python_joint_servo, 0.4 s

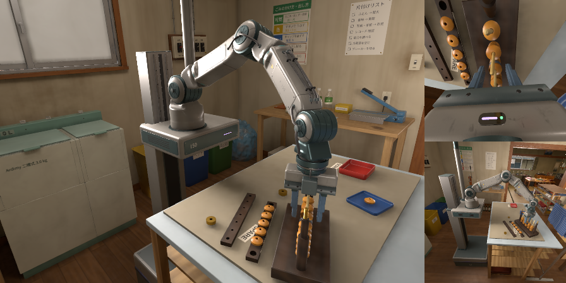R joints -2 59 -26 74 28 52 38, 673 -135 103, 0 0 -100, 92 39 0, 46. Torso joints 599. Base. Camera 901 -669 489, -68 66 -33, 70 71 -4
arm.servo_j([-0.037, 1.038, -0.448, 1.294, 0.488, 0.916, 0.660])
arm.gripper.move(0.046)
torso.move(0.599)
base.move(0.000, 0.000, 0.000)

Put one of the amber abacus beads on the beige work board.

arm.servo_j([-0.032, 1.037, -0.444, 1.293, 0.492, 0.916, 0.654])
arm.gripper.move(0.007)
